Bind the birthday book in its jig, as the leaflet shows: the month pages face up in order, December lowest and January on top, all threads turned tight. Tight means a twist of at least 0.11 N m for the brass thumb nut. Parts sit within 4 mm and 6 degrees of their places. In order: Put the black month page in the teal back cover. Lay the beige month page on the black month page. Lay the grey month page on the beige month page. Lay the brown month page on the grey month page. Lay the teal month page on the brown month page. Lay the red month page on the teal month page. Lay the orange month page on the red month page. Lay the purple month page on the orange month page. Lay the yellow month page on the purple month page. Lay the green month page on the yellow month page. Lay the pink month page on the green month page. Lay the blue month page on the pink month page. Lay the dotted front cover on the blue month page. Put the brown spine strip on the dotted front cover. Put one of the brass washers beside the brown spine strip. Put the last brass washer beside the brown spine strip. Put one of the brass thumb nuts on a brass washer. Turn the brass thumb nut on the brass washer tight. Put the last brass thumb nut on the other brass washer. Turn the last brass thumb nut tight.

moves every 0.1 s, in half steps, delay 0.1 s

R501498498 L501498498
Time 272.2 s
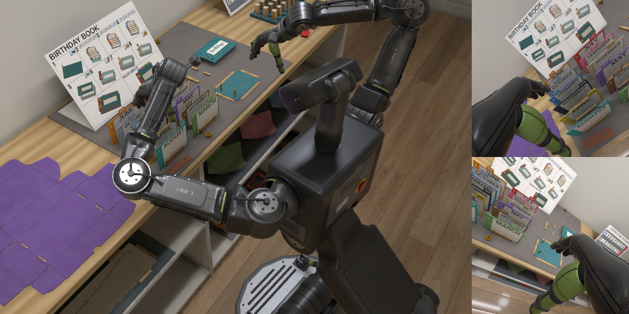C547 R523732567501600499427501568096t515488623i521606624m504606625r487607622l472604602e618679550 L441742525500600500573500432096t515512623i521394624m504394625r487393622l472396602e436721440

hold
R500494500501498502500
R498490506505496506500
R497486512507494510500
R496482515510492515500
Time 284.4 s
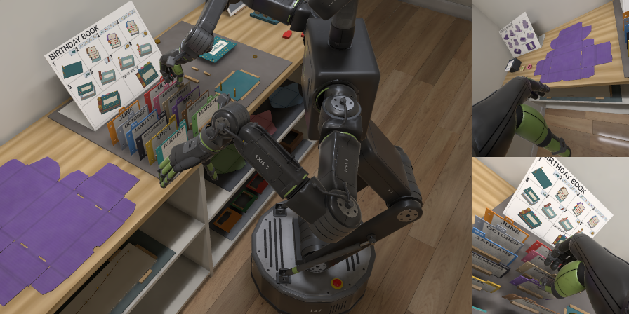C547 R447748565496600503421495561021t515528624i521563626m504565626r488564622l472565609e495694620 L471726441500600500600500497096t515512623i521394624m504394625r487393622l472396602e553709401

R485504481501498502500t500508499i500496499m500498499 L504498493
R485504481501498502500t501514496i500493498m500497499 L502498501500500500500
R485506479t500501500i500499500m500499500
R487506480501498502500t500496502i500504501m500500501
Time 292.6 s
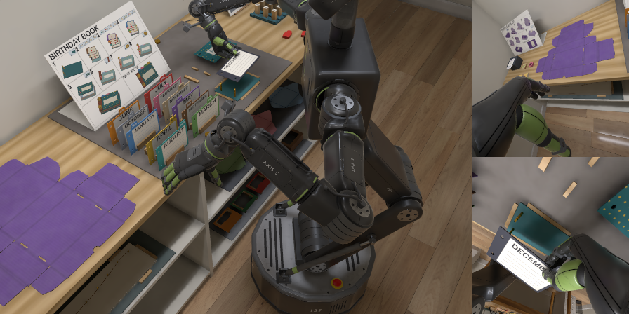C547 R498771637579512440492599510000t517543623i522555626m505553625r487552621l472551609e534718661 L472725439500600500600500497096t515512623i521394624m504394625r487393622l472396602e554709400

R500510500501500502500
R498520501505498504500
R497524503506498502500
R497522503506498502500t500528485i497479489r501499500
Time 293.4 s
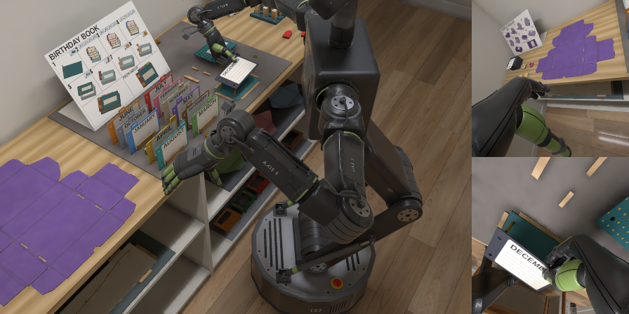C547 R497780637580518443489598516000t516543623i523554625m505553625r488553621l472551609e532720660 L472726439500600500600500497096t515512623i521394624m504394625r487393622l472396602e554709400

hold
hold
R502498499506498495500
R502498499509496490500
R502498499507498492500
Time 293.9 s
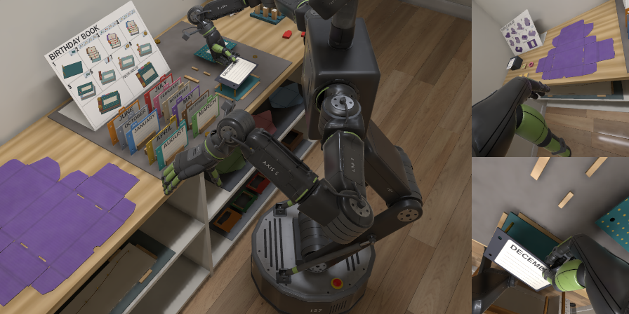C547 R497780637581518444491598518000t516543623i523554625m505553625r488553621l472551609e530720659 L472725439500600500600500497096t515512623i521394624m504394625r487393622l472396602e554709400

R502498499503500497500
hold
hold
hold
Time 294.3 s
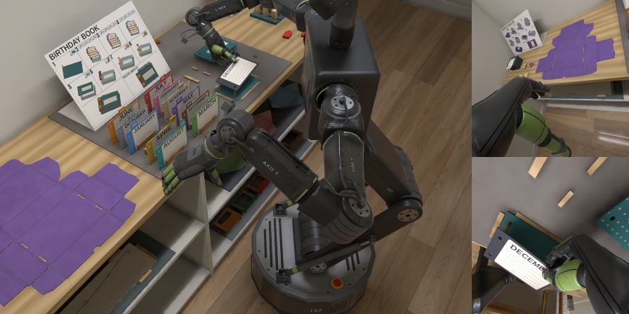C547 R497780637582517445494598520000t516543623i523554625m505553625r488553621l472551609e530720659 L472725439500600500600500497096t515512623i521394624m504394625r487393622l472396602e554709400

R500500500
R500502500498498501500
R501504498
R502506499
R502508499502500501500
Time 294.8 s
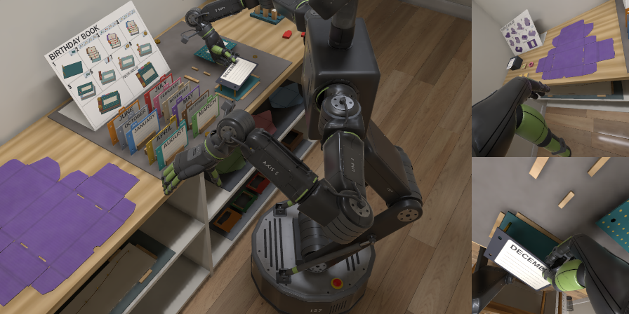C547 R496780637582517446493598519000t516543623i523554625m505553625r488553621l472551609e529721659 L472726439500600500600500497096t515512623i521394624m504394625r487393622l472396602e554709400

R502508501502500499500
R502506501503500497500
R502508499506500495500
R502510499507500496500
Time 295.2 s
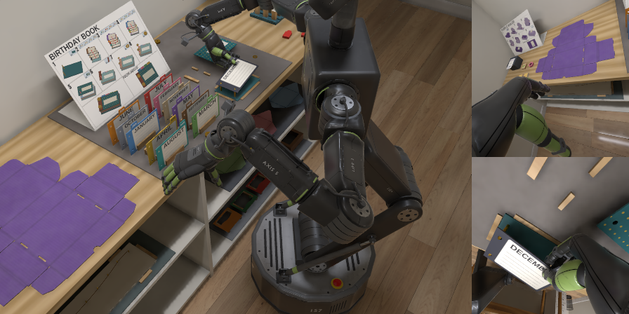C547 R497783637582516446495598521000t516543623i523554625m505553625r488553621l472551609e528722658 L472725439500600500600500497096t515512623i521394624m504394625r487393622l472396602e554709400

R502510499507500496500t500527486i496479489r500497499
R502508499506500495500
R501508498506500495500
R501510498507500496500
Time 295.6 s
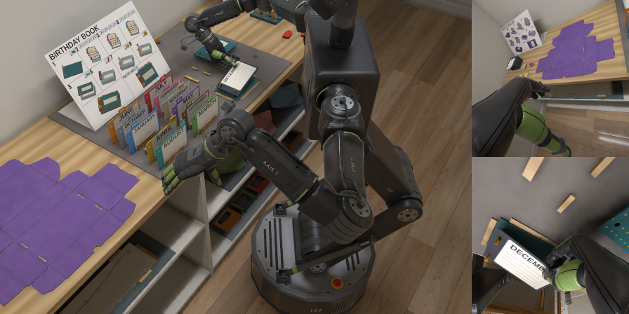C547 R497785637583516447498597526000t516543623i522554625m505553625r488553622l472551609e526723657 L472726439500600500600500497096t515512623i521394624m504394625r487393622l472396602e554709400

R501510498507500496500m500492496r501496498
hold
hold
R502498501
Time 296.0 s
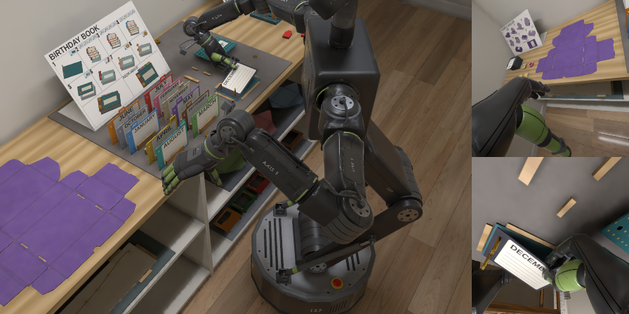C547 R496787637583516447500595530000t516543623i522554625m505553625r488553621l472551609e525724656 L472726439500600500600500497096t515512623i521394624m504394625r487393622l472396602e554709400

hold
R502498501502500499500t500521490i498484492m500494497r500498499
R502498501512500495500t500507497i499494498m500498499r500499500
R502496501521500492500t500499500i499501500m500501500r500501500l500501500
R501492498523500498500t500498500i497504500m500503500r500503500l500504500
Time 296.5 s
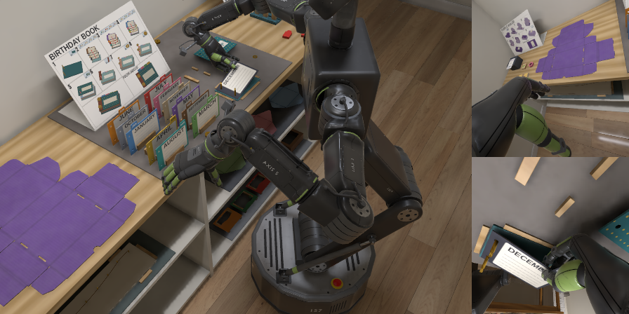C547 R496787637584518449503593537000t516541624i523554625m505554625r488555622l472552609e524723655 L472725439500600500600500497096t515512623i521394624m504394625r487393622l472396602e554709400

R504492501521500508500t500496500i500506500m500505500r500504500l500505500
R512492510515500513500t499493500i499508500m500508500r500505500l500510500
R518494516513500514500t499492500i499506500m500506500r500506499l500507500
R521496521511500514500t499495501l500506500
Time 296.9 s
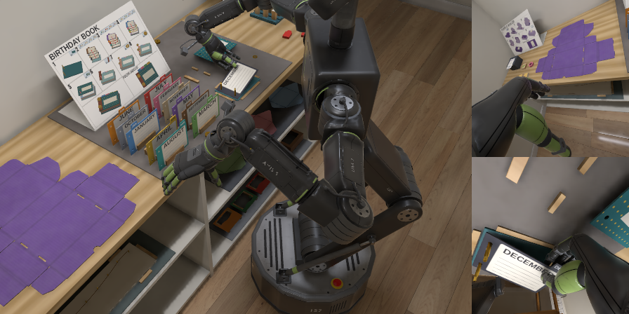C547 R498786639582530451497587549012t516534624i522561625m505561625r488560622l472560609e530720659 L472726439500600500600500497096t515512623i521394624m504394625r487393622l472396602e554709400

R524498526509500513500l500504500
R527498531506500508500r499500500
R528496533505500506500i499500501
R524484532505500512500
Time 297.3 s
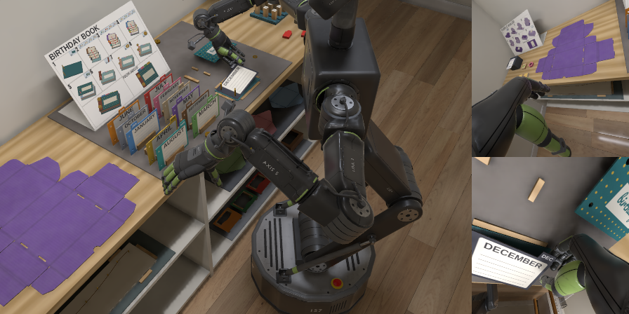C547 R503786645580539453491584553015t515532625i522562625m505562625r487562621l472564609e538718663 L472725439500600500600500497096t515512623i521394624m504394625r487393622l472396602e554709400

R517470526508498523500
R503454511515496536500
R488442492519494543500
R464434460519492543500
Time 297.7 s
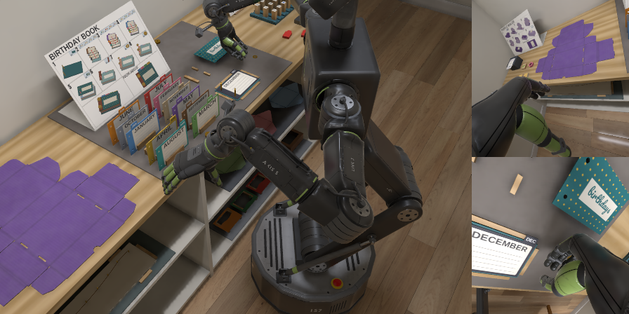C547 R503778648568561460469574560015t515532625i521562626m505562625r487562621l472564609e551713667 L472725440500600500600500497096t515512623i521394624m504394625r487393622l472396602e554709400

R443434431516490538500
R427438414515490536500
R422440409515490534500e440482485
R425440407514490531500e428474477
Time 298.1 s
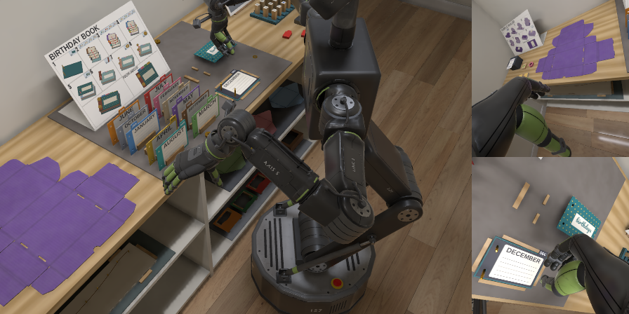C547 R488766631551582474447554565015t515532625i521562626m505562625r487562621l472564609e545710665 L472725439500600500600500497096t515512623i521394624m504394625r487393622l472396602e554708400

R425442407514490531500
R425454405517490536500
R422466404517490540500
R424492409519488543500
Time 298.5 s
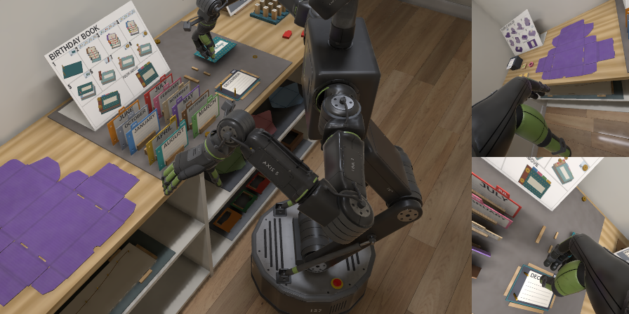C547 R470756611528595488430529566015t515532625i521562626m505562625r487562621l472564609e527706657 L472725439500600500600500497096t515512623i521394624m504394625r487393622l472396602e554709400

R429514415520486545500
R433532422520486545500
R439536430519488543500
R464524458513492529500
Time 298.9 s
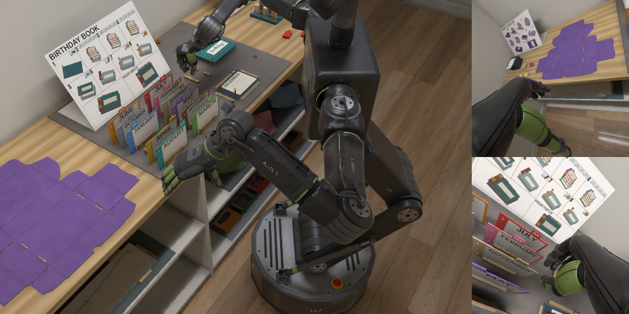C547 R454762594496600504420494560015t515532625i521562626m505562625r487562621l472564609e511708646 L471726439500600500600500497096t515512623i521394624m504394625r487393622l472396602e554709400

R491508487
hold
hold
hold
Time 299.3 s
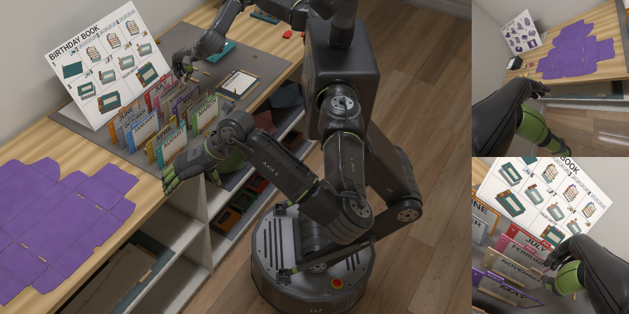C547 R452763592491599506419489558015t515532625i521562626m505562625r487562621l472564609e509709644 L472725439500600500600500497096t515512623i521394624m504394625r487393622l472396602e554709400

hold
R501500502
R501500504
R503500505
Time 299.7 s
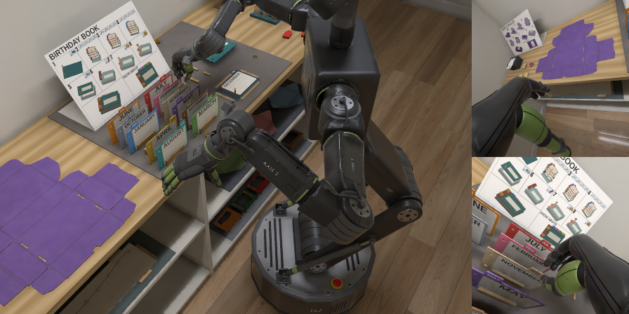C547 R452763593491599506419489558015t515532625i521562626m505562625r487562621l472564609e510709644 L472726439500600500600500497096t515512623i521394624m504394625r487393622l472396602e554709400

hold
hold
hold
R502514499
R502530499
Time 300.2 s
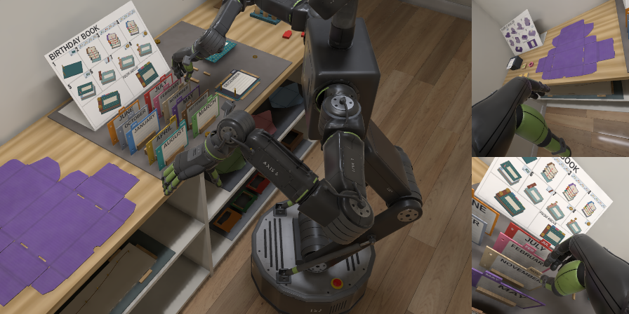C547 R452763593491599506420489558015t515532625i521562626m505562625r487562621l472564609e510710644 L472726439500600500600500497096t515512623i521394624m504394625r487393622l472396602e554709400

R502538499
R502536501
R504536501
R504532501
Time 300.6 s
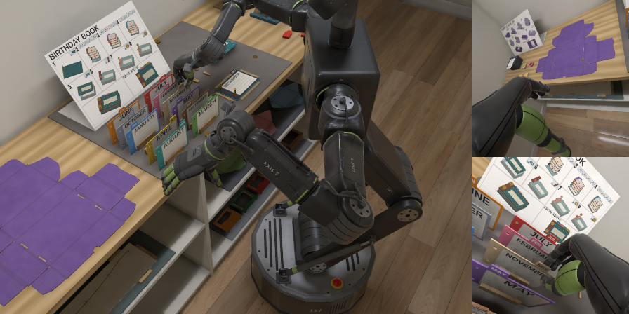C547 R453772592491599506420489558015t515532625i521562626m505562625r487562621l472564609e509714644 L472726439500600500600500497096t515512623i521394624m504394625r487393622l472396602e554709400

R502520501
hold
hold
R501498502
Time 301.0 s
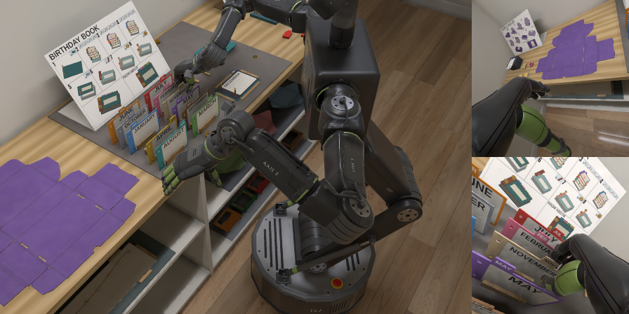C547 R453775592491599506419489558015t515532625i521562626m505562625r487562621l472564609e509715643 L472726439500600500600500497096t515512623i521394624m504394625r487393622l472396602e554709400

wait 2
Rt500506500i500494500m499495500r500496500l501494500
hold
Rt500506500i500493500m500495500r500496500l500494500
Rt500506500i500493500m500495500r500496500l500494500
Rt500506500i500494500m500495500r500496500l500494500
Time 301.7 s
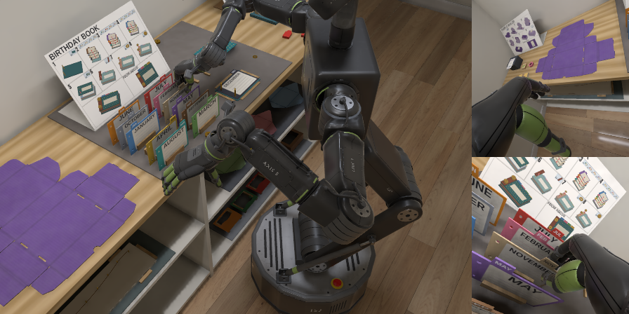C547 R453775592491599506419489558004t515538625i521556626m504557625r487558621l472558610e509715643 L472726439500600500600500497096t515512623i521394624m504394625r487393622l472396602e554709400

Ri500498499m500495500r500496500
Rt500508497i500492497m500498498r500491500l500494500
Rt502521491i499486495m501495497r501498499
R504490501t504532483i498480491m501492495r501495498
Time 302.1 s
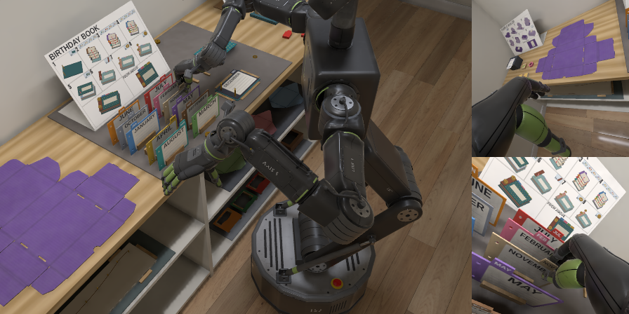C547 R452775593491599506419489558000t515541625i521554626m504555626r486554623l472551610e509715643 L472726439500600500600500497096t515512623i521394624m504394625r487393622l472396602e554709400

R504474501t505535481i498479490r502492497
R504446501500498500500i497478489m500491495r501494497
R504418501500494500500t504534482i497478490r501494497
R502398501500490500500r501493497
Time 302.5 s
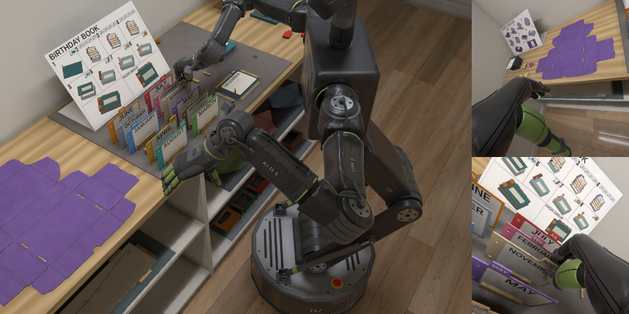C547 R453768592492599506419490557000t516543624i521553626m504553625r487553622l472549610e510710645 L472726439500600500600500497096t515512623i521394624m504394625r487393622l472396602e554709400

R501386502500486500500r501497499
R509390513496486493500i498475488m501493497e529444521
R525406530489490482500
R539436547481496472500
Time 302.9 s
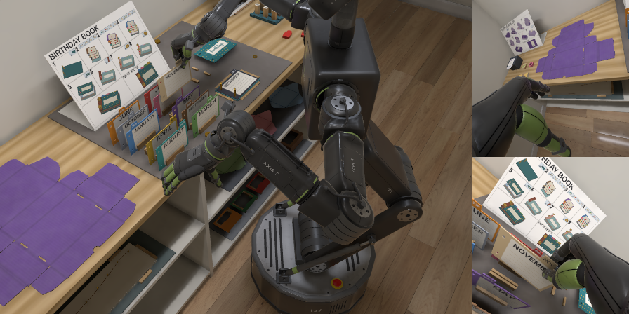C547 R454745594495600503413494549000t516543624i521554627m504553624r488551621l472549610e516700649 L472726439500600500600500497096t515512623i521394624m504394625r487393622l472396602e554709400

R547470560478502462500
R550492565476504460500
R550498565475504457500
R552500565475506457500
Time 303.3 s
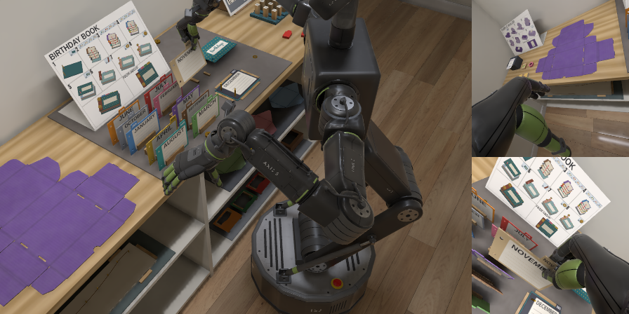C547 R465739606522597487417526549000t516543624i522554627m504553625r488552621l472549610e527700657 L472725439500600500600500497096t515512623i521394624m504394625r487393622l472396602e554709400

R552500563476506460500
R553504561476504460500
R552512559477504458500
R550528556477506458500
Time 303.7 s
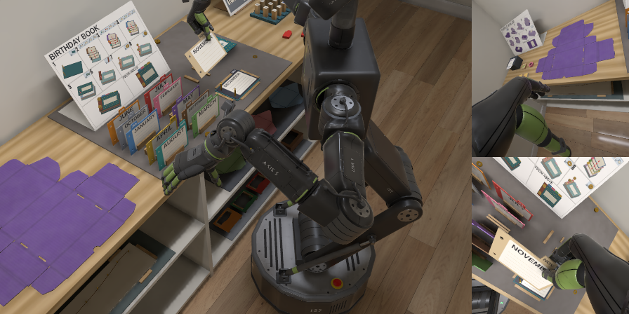C547 R477739619549581469432558544000t516543624i522554627m504553625r488552621l472549610e535704661 L472726439500600500600500497096t515512623i521394624m504394625r487393622l472396602e554709400

R547544553477506458500
R542566548477506458500
R540588543477504458500
R539602538476504460500
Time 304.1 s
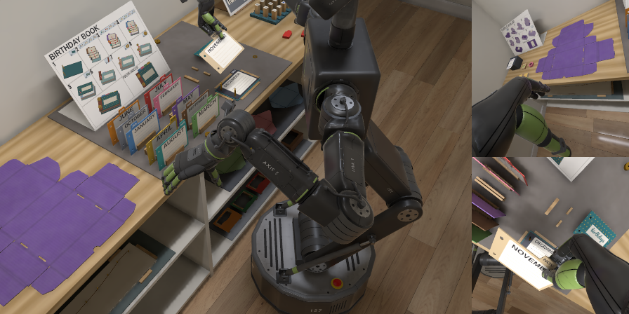C547 R487750629570555454457584533000t516543624i522554627m504553625r488552621l472549610e538710663 L472725439500600500600500497096t515512623i521394624m504394625r487393622l472396602e554709400

R537610536476506460500e487534494
R535602531480506463500e478530489
R528582525483504472500
R518552516490502483500
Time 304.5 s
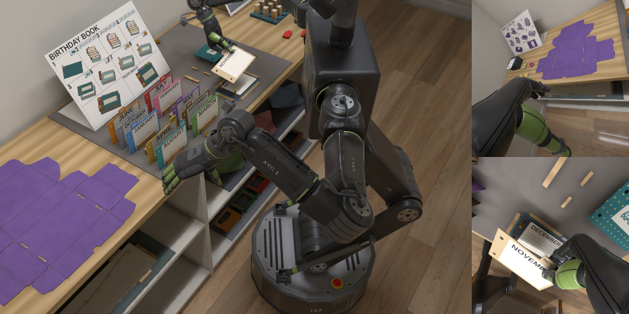C547 R495771636579524444485597519000t516543624i522554627m504553625r488552621l472549610e534717661 L472726439500600500600500497096t515512623i521394624m504394625r487393622l472396602e554709400

R508520507
hold
R502496499
hold
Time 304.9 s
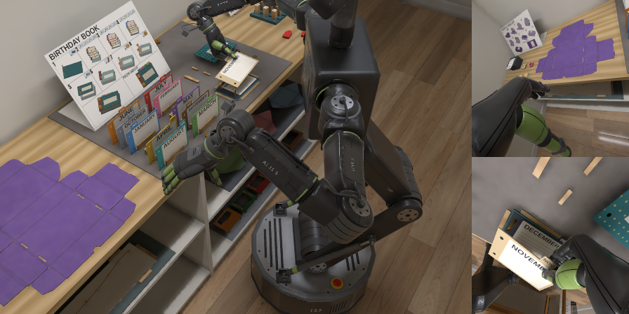C547 R496776638580518443490598516000t516543624i522554627m504553625r488552621l472549610e533718660 L472725439500600500600500497096t515512623i521394624m504394625r487393622l472396602e554709400

R502502499499500498500
R502512499497502495500t502533482r500497498
R502518499496502493500
R502518499496502491500
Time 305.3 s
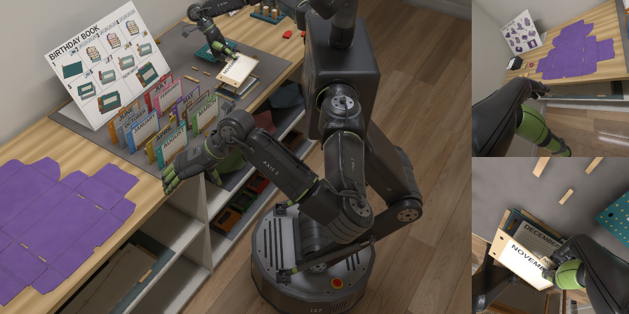C547 R497777637580515442492599515000t516543624i522554627m504553625r488552621l472549610e531720659 L472725439500600500600500497096t515512623i521394624m504394625r487393622l472396602e554709400

R502512499498502493500
R502506499
hold
hold
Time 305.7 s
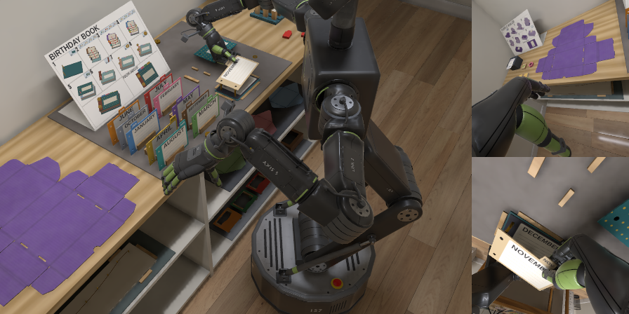C547 R497780637580511441497599514000t516543624i522554627m504553625r488552621l472549610e529721658 L472726439500600500600500497096t515512623i521394624m504394625r487393622l472396602e554709400

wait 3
R501496498
hold
R502496499
hold
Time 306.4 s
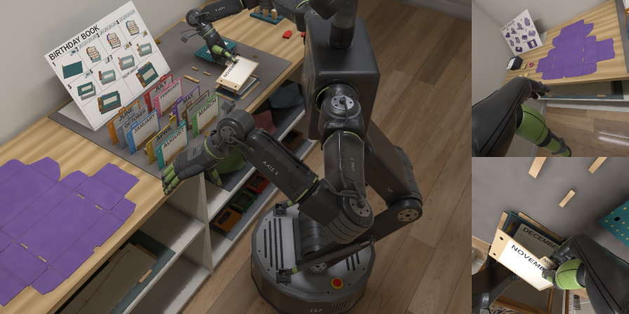C547 R497779637580511441496599514000t516543624i522554627m504553625r488552621l472549610e529721658 L472726439500600500600500497096t515512623i521394624m504394625r487393622l472396602e554709400

hold
R501498502500502500500
R501500504500504500500
hold
hold
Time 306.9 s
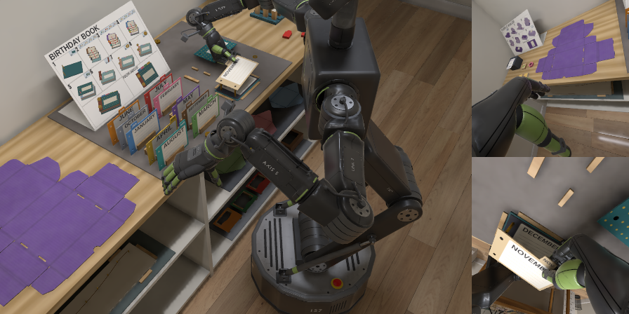C547 R497780637579511439497599514000t516543624i522554627m504553625r488552621l472549610e530721659 L472726439500600500600500497096t515512623i521394624m504394625r487393622l472396602e554709400

hold
Ri497475488m501494498
R502500499
R502504499502500501500
R502508501
R500508500
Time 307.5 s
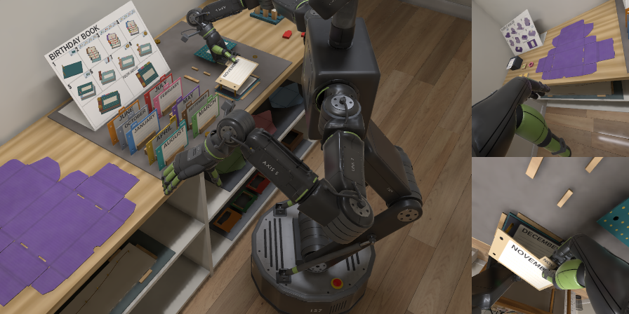C547 R497781637579512440497599515000t516543624i522554627m505553625r488552621l472549610e529722658 L472725439500600500600500497096t515512623i521394624m504394625r487393622l472396602e554709400

R501506498501500498500
R502506499503500497500
R502508501506500495500
R502508501507500496500
